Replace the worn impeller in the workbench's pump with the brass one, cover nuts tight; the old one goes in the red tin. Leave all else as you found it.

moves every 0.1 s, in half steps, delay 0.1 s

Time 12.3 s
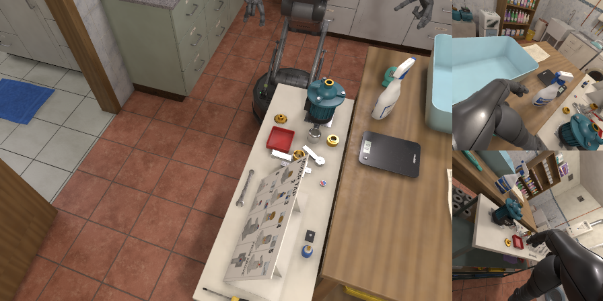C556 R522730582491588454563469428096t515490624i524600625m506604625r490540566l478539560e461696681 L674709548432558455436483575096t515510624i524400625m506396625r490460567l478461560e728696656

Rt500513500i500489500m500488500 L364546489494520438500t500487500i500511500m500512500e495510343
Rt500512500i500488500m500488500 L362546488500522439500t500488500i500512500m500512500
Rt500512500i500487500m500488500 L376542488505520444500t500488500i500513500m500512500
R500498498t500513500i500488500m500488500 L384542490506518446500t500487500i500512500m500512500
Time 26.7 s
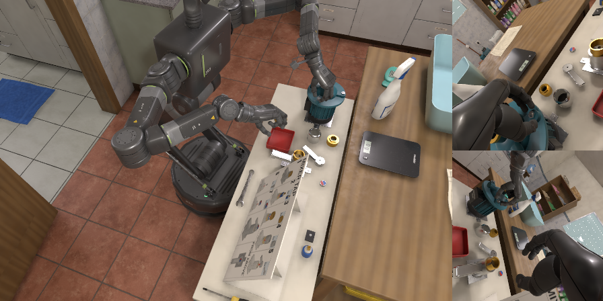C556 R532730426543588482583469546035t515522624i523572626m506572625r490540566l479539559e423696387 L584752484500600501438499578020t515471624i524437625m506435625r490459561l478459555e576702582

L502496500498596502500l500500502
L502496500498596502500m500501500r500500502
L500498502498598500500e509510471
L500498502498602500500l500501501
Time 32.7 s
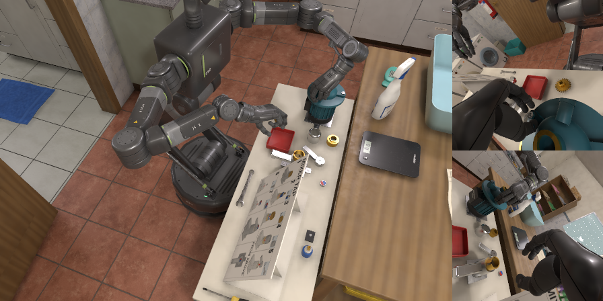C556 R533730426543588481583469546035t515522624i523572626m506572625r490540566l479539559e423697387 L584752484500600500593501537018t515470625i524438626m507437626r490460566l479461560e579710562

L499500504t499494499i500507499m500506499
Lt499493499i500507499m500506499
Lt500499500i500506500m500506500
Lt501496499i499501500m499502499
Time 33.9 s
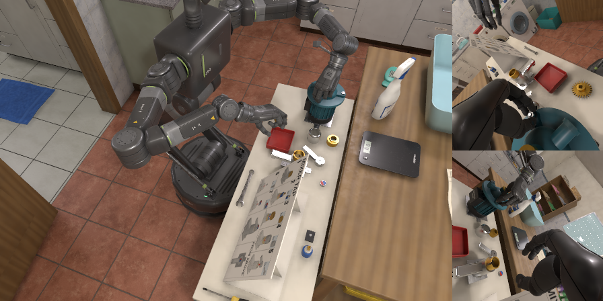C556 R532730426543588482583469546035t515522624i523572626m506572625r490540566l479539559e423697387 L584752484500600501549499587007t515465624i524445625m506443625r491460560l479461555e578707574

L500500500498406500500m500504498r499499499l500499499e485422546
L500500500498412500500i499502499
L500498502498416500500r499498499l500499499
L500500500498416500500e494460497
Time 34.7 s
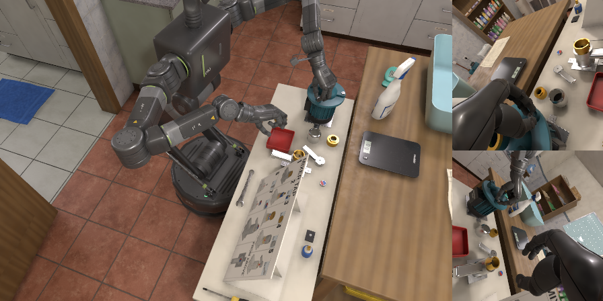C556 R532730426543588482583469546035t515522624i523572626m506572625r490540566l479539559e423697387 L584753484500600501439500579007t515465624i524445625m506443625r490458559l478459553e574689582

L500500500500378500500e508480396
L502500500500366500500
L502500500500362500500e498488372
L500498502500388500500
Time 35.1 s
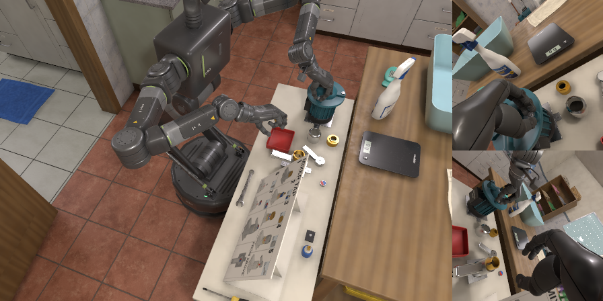C556 R532730426543588482583469546035t515522624i523572626m506572625r490540566l479539559e423697387 L584753484500600500401500513007t515466624i524445625m506443625r490458559l478459553e576686565

L500498502500432498500r500500499
Lt500497499i500501500m500502499
L498498502500500500500t500501500i500499500m500499500r500500501
L498496502500538502500i500498500r500500501
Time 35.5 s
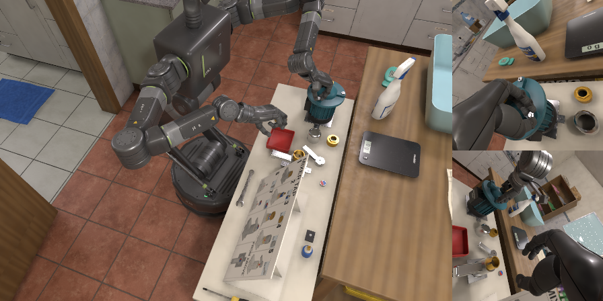C556 R532730426543588482583469546035t515522624i523572626m506572625r490540566l479539559e423697387 L585752484501600500404501472007t514466624i524446625m507443625r490458558l478459553e576685552

L498494502500584502500t500502500i500498500m500498500e506496580
L499494504500620502500t500503500i500497500m500498500
L497496506500636500500t500504500i500496500m500497500e498510627
L497496506500630500500i500493500m500495500r500500502l500500502
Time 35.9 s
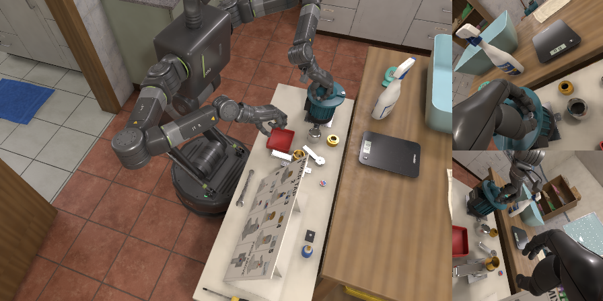C556 R532730426543588482583469546035t515522624i523572626m506572625r490540566l479539559e423697387 L584752483499600501403499526012t514469624i524443625m507440625r490458559l478459553e576685563

L497496504498618500500r500502503e488506591
L500498502498604500500r500502504
L502498500498594500500i500498501r500502503l500500502
L500498500498588500500r500500502
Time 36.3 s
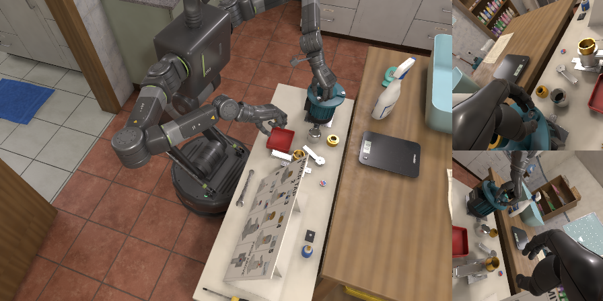C556 R532730426543588482583469546035t515522624i523572626m506572625r490540566l479539559e423697387 L584752484500600501447499585020t514471624i524437625m507436625r490460563l478459555e574687581

L500498500498584502500r500500502
L500498502498584500500l500500502e506548503
L500498502498586500500r500500502e511570492
L500498502500592500500e517592472
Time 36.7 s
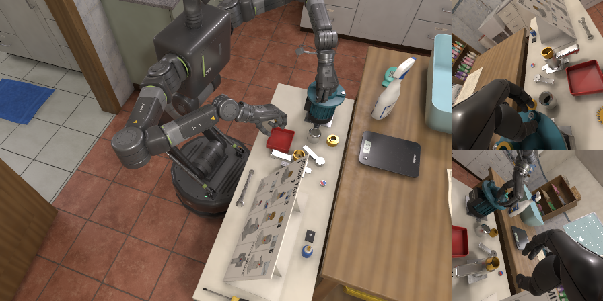C556 R532730426543588482583469546035t515522624i523572626m506572625r490540566l479539559e423697387 L584752484500600501498499600021t515471624i524436626m507436625r490460565l478460557e574692584

L500498502500600500500l501501502e516588450
L500504502500616500500
L500500502498630500500
L498502500500638500500e508508372
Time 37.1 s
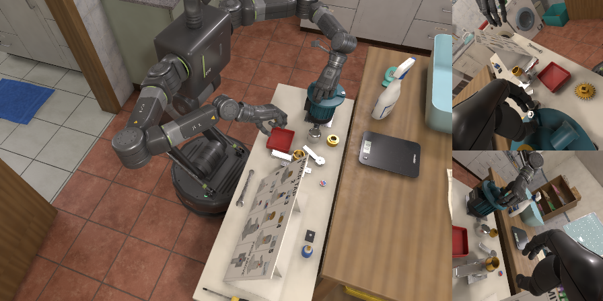C556 R533730426543588481583469546035t515522624i523572626m506572625r490540566l479539559e423697387 L584752484500600500562500579021t515471624i524436626m507436625r490460566l479461559e577707576

L498500500500616500500t500494500i500506500m500505500
L498498500500572500500t500495500
Lt500495500i500507500m500505500
Lt500495500i500507500m500505500
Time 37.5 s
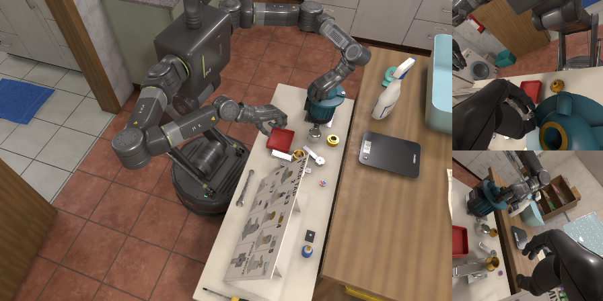C556 R532730426543588482583469546035t515522624i523572626m506572625r490540566l479539559e423697387 L584752484499600499596501527012t515467625i524441626m507440625r490460566l479461560e578709557

L499500504t500500499i500507500m500505500
Lt500498499m500501499
Lt501494498i499502498m499502498r500499499l500500499
Lt501491498i499502498m499503498r500500497l500500497
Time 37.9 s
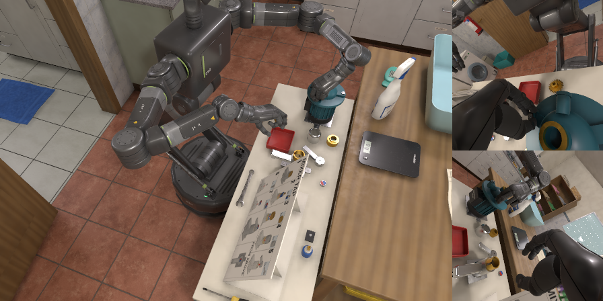C556 R532730426543588482583469546035t515522624i523572626m506572625r490540566l479539559e423697387 L584752484499600500597501526007t515467624i524447626m507442625r490460566l479461560e578709556

L500500502500478498500t501493499i499500499m500502500e500494524
L500500502500430498500t501495499i499502499r500500497l500500498
L500500502500388498500i499503499m500502499l500499498e499492607
L499500504500368500500t501494499r500499498l500499498
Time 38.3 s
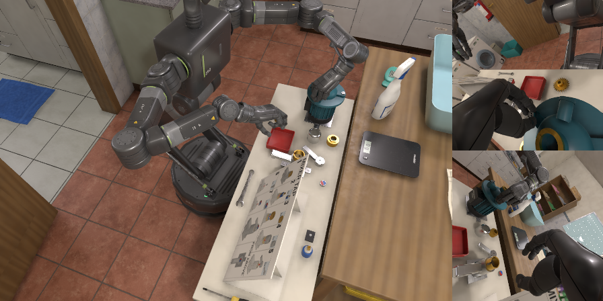C556 R532730426543588482583469546035t515522624i523572626m506572625r490540566l479539559e423697387 L584752484501600501586499550006t515465624i524445626m506442625r490460563l479460556e579708561

L500498502498374502500t501494498m500503498r500499498l500499498e487472605
L498498500496388501500i499504498m500504498r500499498l500500498e485448581
L498498500496402499500r500499498e483422558
L498498500498410500500t502496499i499504499m500503499
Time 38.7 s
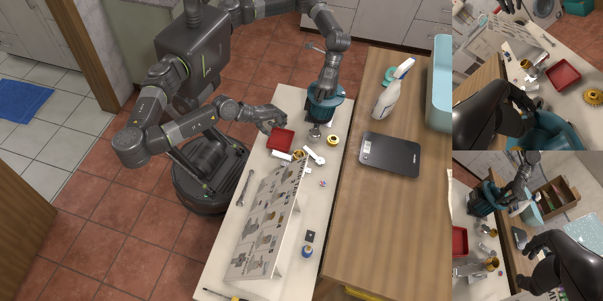C556 R532730426543588482583469546035t515522624i523572626m506572625r490540566l479539559e423697387 L584753484500600501527499596006t514464624i524445625m506442625r490459560l478459554e577703580

L498498500500414500500
L500500500498416502500t502495499e491454503
L500498500500416500500t503494499
L500498500500414500500m500503499
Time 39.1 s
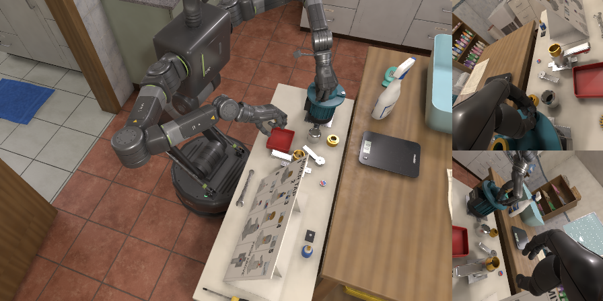C556 R532730426543588482583469546035t515522624i523572626m506572625r490540566l479539559e423696387 L584753484500600500472500596006t514465624i524446626m506443625r490459559l478460553e574692584

L500498500500408500500t503494498i498504498
L502498500498404500500r499499499e507482444
L504498501500388500500t502496499i499502499
L502498500500376500500r500500501e506478388
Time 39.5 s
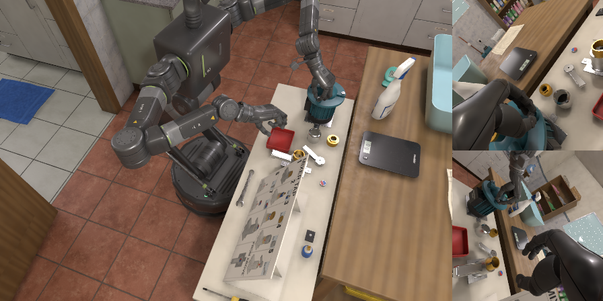C556 R532730426543588482583469546035t515522624i523572626m506572625r490540566l479539559e423697387 L584753484500600500423500564006t516464624i524446625m506442625r490458559l478460553e575687578

L502500500500364500500m500503499l501500501
L502498500500366498500t500494498i499503499e496490374
L500498502500400498500t500493498
L500498502500442500500t500492498r500500499l500500499
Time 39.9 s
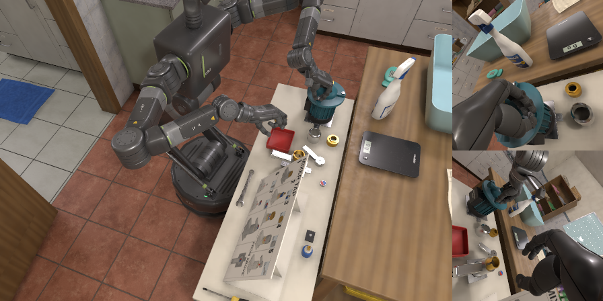C556 R532730426543588482583469546035t515522624i523572626m506572625r490540566l479539559e423697387 L584752483500600500401500486006t515465624i524446625m506443625r490458560l479460554e576684558

hold
Lm500504498
Lr500500499
L499500504502500500500
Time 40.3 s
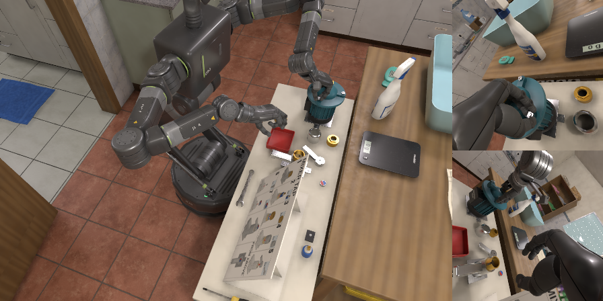C556 R532730426543588482583469546035t515522624i523572626m506572625r490540566l479539559e423697387 L584752483500600500404500471006t514465624i524446625m507443625r490458559l478460553e575684551

hold
hold
L500498502500506500500t501496499i500501500m500502499
L500496502500518500500t500499500i500501500m500501500
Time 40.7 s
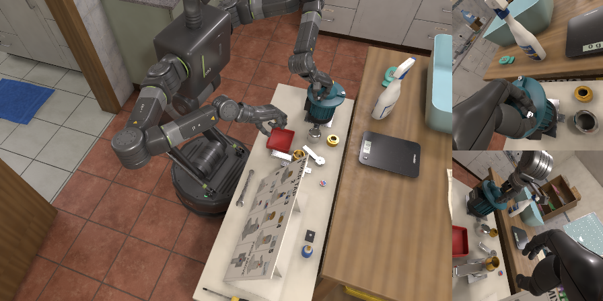C556 R532730426543588482583469546035t515522624i523572626m506572625r490540566l479539559e423697387 L584753483500600500404500471006t515465624i524446625m507443625r490458558l478460553e575684551

L500494502498558500500t500501500i500499500m500499500
L500494502498600500500t500502500i500498500m500498500e505498594
L499496504498630500500t500502500i500497500m500498500
L497496506500636500500t500503500i500497500m500498500e496512627
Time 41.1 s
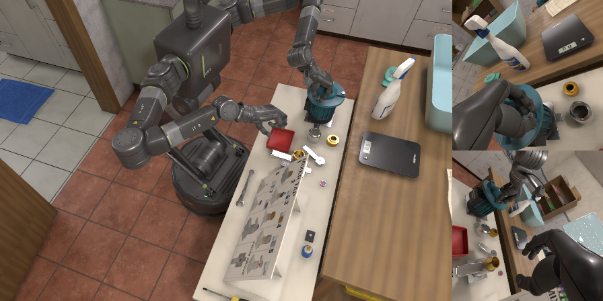C556 R532730426543588482583469546035t515522624i523572626m506572625r490540566l479539559e423697387 L584752483500600500401500513010t515467625i524445625m507441625r490458558l478460553e576684559

L497496506500624500500t500505500i500492500m500496500r500500502l500500502e491512608
L499496504498608500500t500503500m500496500e487504579
L500496500498598500500
L500498500498590502500r500500502l500500502
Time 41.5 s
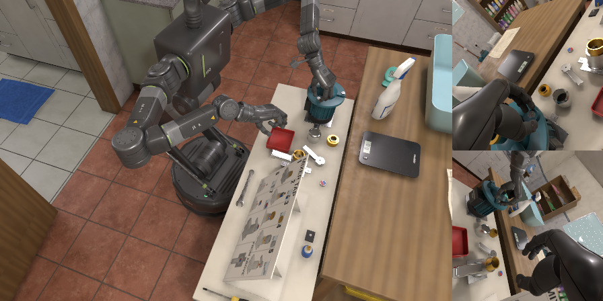C556 R532730426543588482583469546035t515522624i523572626m506572625r490540566l479539559e423697387 L584752484500600501439499579019t515471625i524437625m507436625r490458560l478460555e574686579

L500498500498584502500
L500498502498582500500r500500502
Re500498500 L502498502498584500500r500500502l500500502e510558500
L500498502500588500500e514580488
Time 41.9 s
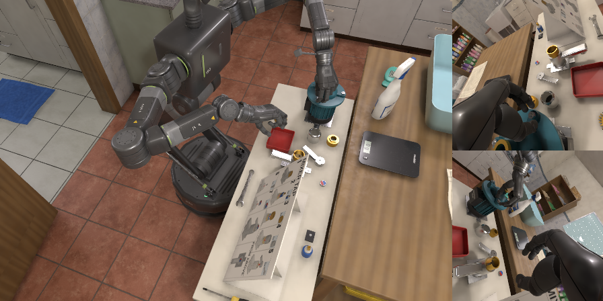C556 R532730426543588482583469546035t515522624i523572626m506572625r490540566l479539559e423697387 L584752484500600500489500599020t515471625i524436625m507436625r490458562l478460557e574689584

L500500502500592500500r500500502e517596466
L500500502500606500500l501500501e515584444
L500504502500620500500r500501501
L500500500500632500500r500501501
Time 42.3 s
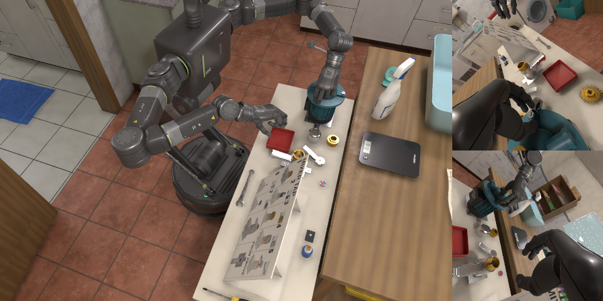C556 R532730426543588481583469546035t515522624i523572626m506572625r490540566l479539559e423696387 L584752484500600501550499587020t515471625i524436625m507436625r490459565l478460558e577705579

L498502500500636500500t500497500i500501500m500501500r500501501l500501501e506502373
L498500500500604500500t500494500i500505500m500505500
L498500502500556500500t500494500
L500500502t499494500i500506500m500505500
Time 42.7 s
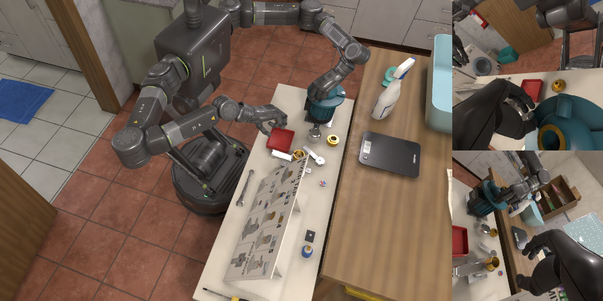C556 R532730426543588482583469546035t515522624i523572626m506572625r490540566l479539559e423697387 L584752484499600500596501529014t516468625i524439626m507439625r490460566l478461559e579708558

Lt499499500i500506500m500505500
Li499506500m500505500
Lt500500499i499506500m500501500
Lt500493498i499502499m499502499
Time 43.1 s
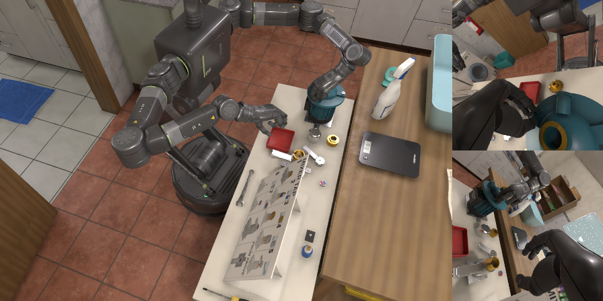C556 R532730426543588482583469546035t515522624i523572626m506572625r490540566l479539559e423697387 L584752484499600500596501526008t515467625i524445626m507443626r490460566l478461559e578708556

Lt500488497i499502498m499503498r500500497l501500498
L500500502500464498500
L500500502500416498500t501491498i499503499r500500497l501500497e501494585
L498500502500378498500i499504499r500500497
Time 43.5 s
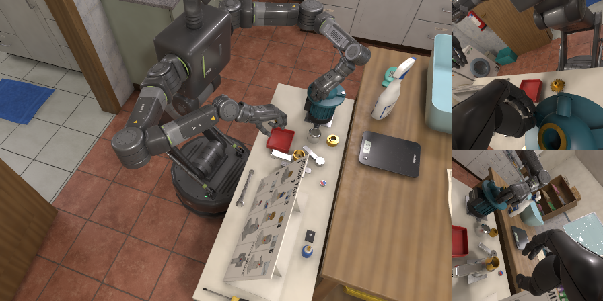C556 R533730426543588482583469546035t515522624i523572626m506572625r490540566l479539559e423697387 L584752484500600500593500538006t514465625i524444626m506443625r490460563l479461558e579708557

L498500502500366498500i499505498m500503499l500500498
L498498500498376500500t501493498r500500497l500500498e486466599
L498498500496392499500e484436574
L498498500496406499500r499499498l500499498e484420550
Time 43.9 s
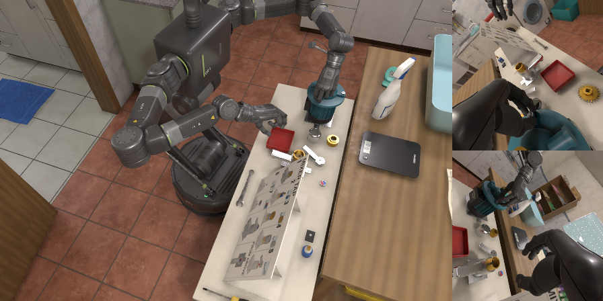C556 R532730427543588482583469546035t515522624i523572626m506572625r490540566l479539559e423696387 L584753484500600501536499593005t515464625i524445625m506443625r491460560l479461555e577705578

L498498500498412500500t501495499i499503499
L500498500498416502500t501494498r500498500
L500498500500418502500t501493498r500499500e492454497
L500498500500416500500t501492498i499504499
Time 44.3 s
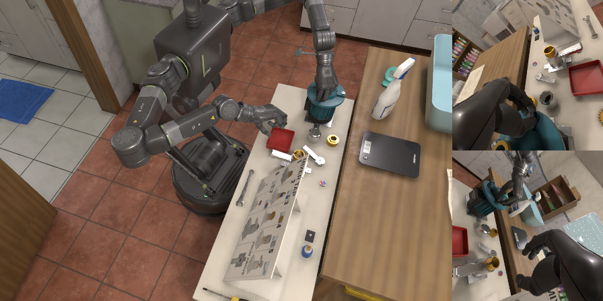C556 R532730426543588482583469546035t515522624i523572626m506572625r490540566l479539559e423696387 L584753484500600500481500598006t515465625i524445625m506443625r490459559l479460553e574693585

L500498500500412500500t501495499i499503499
L500500498500408500500r500500501l500500501
L500500498500400500500t501494498i499504498e508480435
L500500500500386500500t500493498
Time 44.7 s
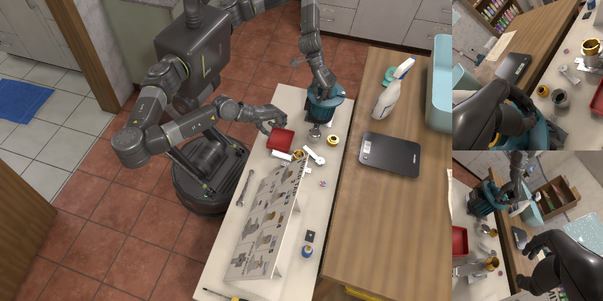C556 R532730426543588482583469546035t515522624i523572626m506572625r490540566l479539559e423696387 L584753484500600501431499573006t515465625i524445625m506443625r490458559l478460554e574687580

L502498500500372500500t500492498i499504499r500500499l500500499e504476385
L502500500500362500500
L502498500500372498500e493490377
L500500502500414498500
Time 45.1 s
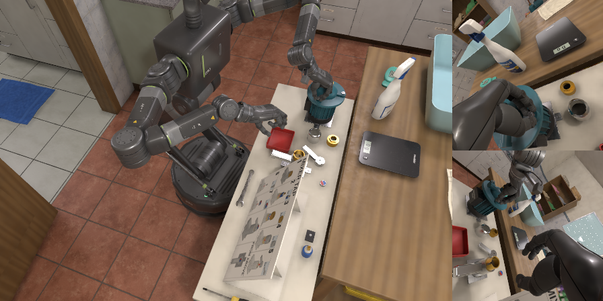C556 R532730426543588482583469546035t515522624i523572626m506572625r490540566l479539559e423696387 L584752484499600500400499500005t514465625i524445625m506444625r490459559l478460553e576683561

L500498502500456500500t501495498i499502499m500502499
L501498504500492502500t501499500i500501500m500501500
L501496504500520502500t501501500i500499500m500500499
L500496502500568500500t500501500i500498500m500499500
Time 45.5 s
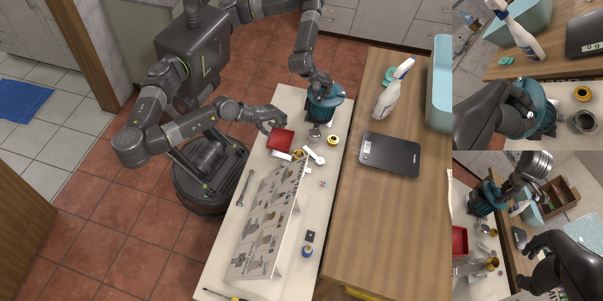C556 R532730426543588482583469546035t515522624i523572626m506572625r490540566l479539559e423696387 L584752484500600500404500473007t514466625i524445626m506443626r490459559l478460553e575683551

L500496502500608500500t500502500i500498500m500497500e505502596
L497496504500632500500t500502500i500497500m500497500
L497496506500632500500t500506500i500492500m500493500r500500502l500500502e496516625
L497496504498620500500t500504499i500493500m500495500r500502503e490508602
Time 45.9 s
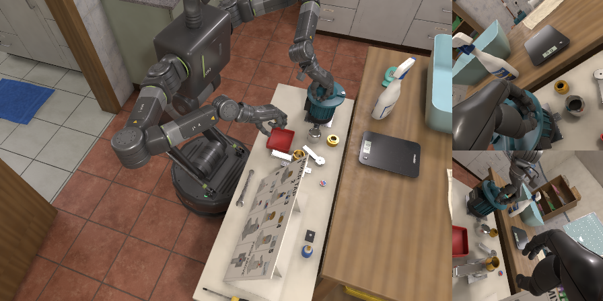C556 R532730426543588482583469546035t515522624i523572626m506572625r490540566l479539559e423696387 L584752484500600501408499539013t514469625i524442625m506440625r490459559l478460553e576684566

L500496502498606500500t500502499r500502503
L500496502498596502500t501499500r500502503l500500502
L500498502498588502500r500500502
L500498500498582502500r500500502
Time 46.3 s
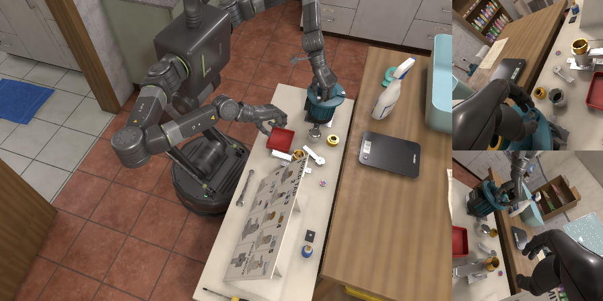C556 R532730426543588482583469546035t515522624i523572626m506572625r490540566l479539559e423696387 L584752484500600501454499589021t515471625i524436626m506436625r490461563l478460556e574686581

L500498500498580500500r500499503l501501503
Re502500500 L500498500498584500500e511558498
L500498502500588500500e514580488
L500500502500592500500e517594466
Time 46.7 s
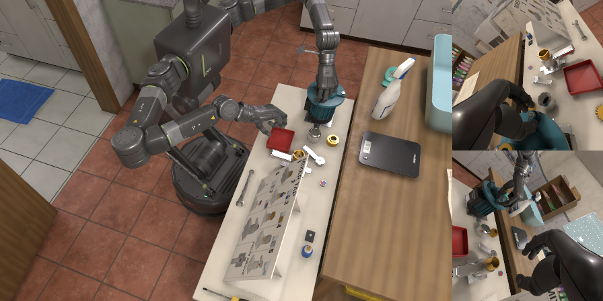C556 R532730426543588482583469546035t515522624i523572626m506572625r490540566l479539559e423696387 L584752484500600500505500600020t515471625i524436626m506436625r490460566l479461559e574692584

L500500502500606500500e515584442
L500504502500622500500
L500500502498634500500
L498502500498636500500t500497500i500502500m500502500e506500373
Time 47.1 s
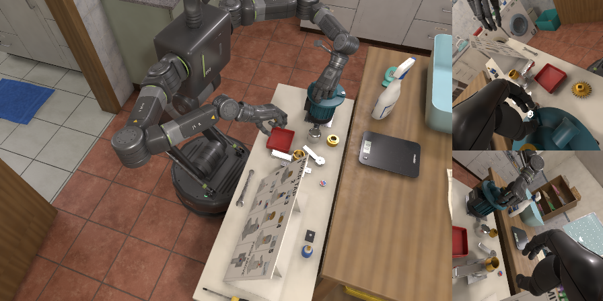C556 R533730426543588481583469546035t515522624i523572626m506572625r490540566l479539559e423696387 L585752484500600500568500573020t515471625i524436626m506436625r490460566l479461559e578707574

L498500500500600500500t500494500i500506500m500505500
Lt499494500m500505500
L499500504502514498500t499494500i500506500m500505500
L499500504500502498500t499500499i500506500m500505500
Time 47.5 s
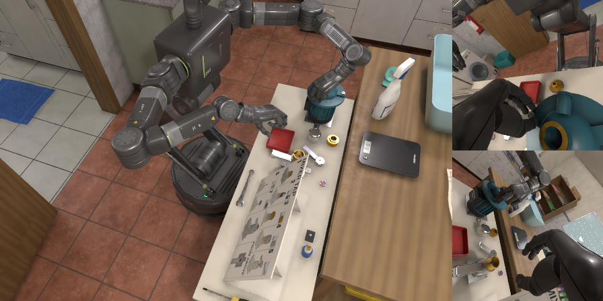C556 R532730426543588482583469546035t515522624i523572626m506572625r490540566l479539559e423696387 L584752484499600500596501527011t516466625i524441626m506440625r490460566l479461559e578707556

Lt499500499i500506500m500505500
Lt500498499i499505500m500501500
Lt500491498i499501499m500502498r500500499
L500500502500496498500t500488497i499501498m500502498r500500497l500500497
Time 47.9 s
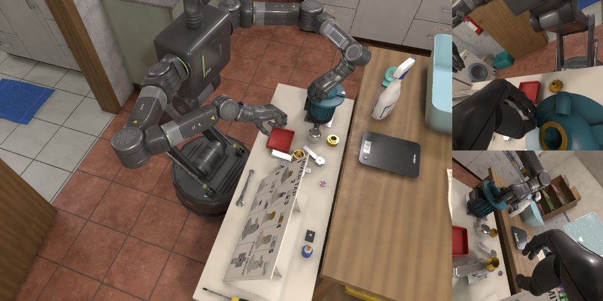C556 R532730426543588482583469546035t515522624i523572626m506572625r490540566l479539559e423696387 L584752484499600500597501526007t515467625i524446626m506443626r490460566l479461559e578707556

L500500502500460498500m500503498
L498500502500412498500t501491498i499503499r500500497e500496589
L498500502500376500500r500500497l501499498
L498498502498366500500e489482618
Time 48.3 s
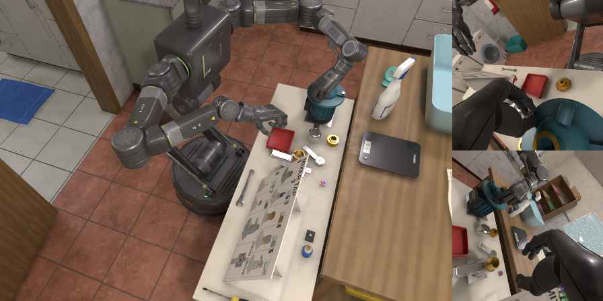C556 R533730426543588482583469546035t515522624i523572626m506572625r490540566l479539559e423696387 L584753484501600501582499557005t515464624i524445626m506443625r490460562l479461556e579707563

L498498500498378502500t501493498i499504498r500500497l500499498e484460599
L498498500496394499500e482432572
Re500502500 L498498498498406500500t501495499i499504499r500499498l500499498e485420544
L498498500498412500500i499503499m500503499l500500499
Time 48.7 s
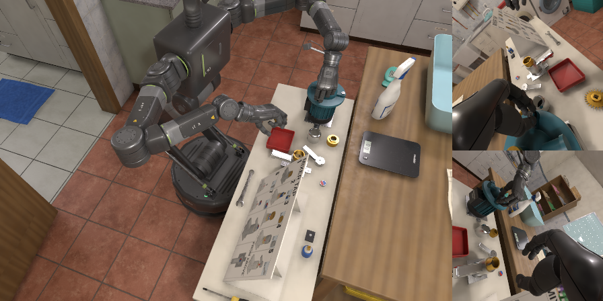C556 R532730426543588482583469546035t515522624i523572626m506572625r490540566l479539559e423696387 L584753484501600501520499598005t515464625i524445625m506442625r490460559l478459554e576700581

L500498500498416502500r499499500l500500501
L500498500498418502500t501493498l500500501e492456499
L500500500500416500500t501492498i499504499m500504499
L500498500500412500500r500499500
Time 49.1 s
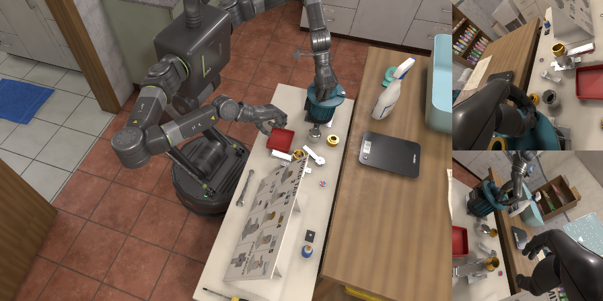C556 R532730426543588482583469546035t515522624i523572626m506572625r490540566l479539559e423696387 L584753484500600500467500594006t515464625i524445625m506443625r490459559l478459554e574690584

L500500498500408500500l501500499e506480452
L502500498500398500500r500499499
L502500498500384500500m500504498e507478404
L502500500500370500500
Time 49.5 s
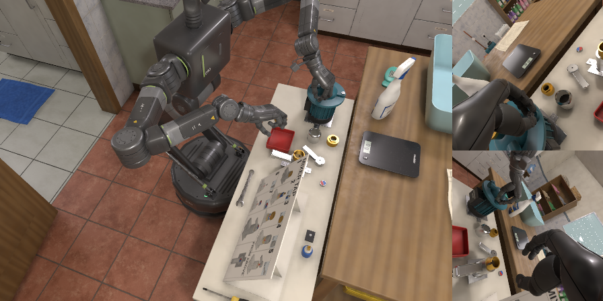C556 R532730426543588482583469546035t515522624i523572626m506572625r490540566l479539559e423696387 L584752484500600500419500558005t515464625i524445626m506443626r490458559l479459553e575685577

L502500500500364500500e498484372
L502500500500376500500
L502498502502416500500
L500500502502458500500
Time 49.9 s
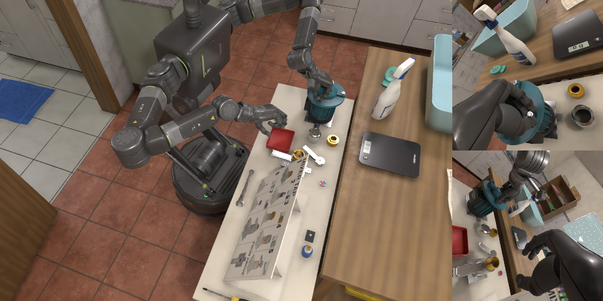C556 R532730426543588482583469546035t515522624i523572626m506572625r490540566l479539559e423696387 L584752483500600499402500481005t515465625i524446625m506443625r490458558l479459553e575682555

Lt502491497i499502499
hold
hold
hold
